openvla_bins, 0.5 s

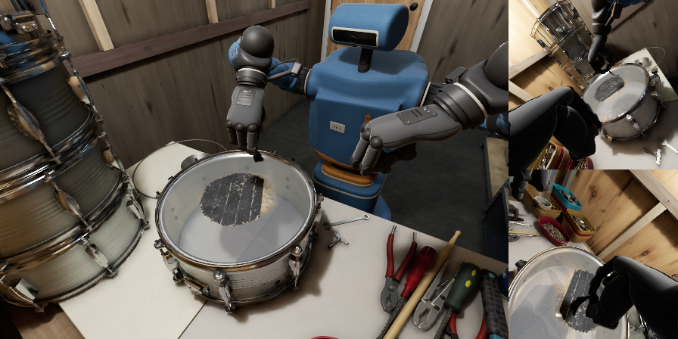R -6 -41 536, 1 77 63, -29 61 -74, 0, tips 18 36 108, 24 48 109, 6 45 63, -14 42 56. L 197 4 414, -10 77 63, 99 12 1, 0, tips 24 -44 81, 23 -47 124, 6 -44 75, -13 -40 67. Camera 552, -7 -78 -62

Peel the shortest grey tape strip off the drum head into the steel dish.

75 90 185 126 148 153 0 128 128 128 128 128 128 128 128 128 128 128 128 127 127 128 128 128 128 0 128 128 128 128 128 128 128 128 128 128 128 128
